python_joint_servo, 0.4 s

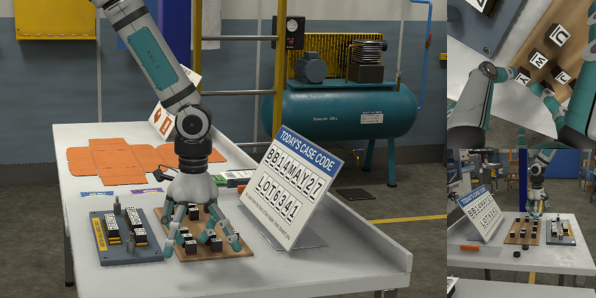R joints 22 59 89 1 32 2, 594 -210 36, 0 1 -100, 91 -41 0, 94, tips 0 -24 147, 111 -36 130, 13 18 146, -69 95 129, -111 -36 130. Torso joints 863. Base. Camera 178 -1453 563, 35 90 -25, 93 -35 2
arm.servo_j([0.379, 1.032, 1.548, 0.014, 0.559, 0.029])
arm.gripper.move(0.094)
arm.move_thumb(0.000, -0.024, 0.147)
arm.move_index(0.111, -0.036, 0.130)
arm.move_middle(0.013, 0.018, 0.146)
arm.move_ring(-0.069, 0.095, 0.129)
arm.move_little(-0.111, -0.036, 0.130)
torso.move(0.863)
base.move(0.000, 0.000, 0.000)

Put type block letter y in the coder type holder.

arm.servo_j([0.379, 1.053, 1.537, 0.014, 0.548, 0.028])
arm.move_index(0.112, -0.037, 0.129)
arm.move_middle(0.013, 0.018, 0.147)
arm.move_little(-0.112, -0.037, 0.129)
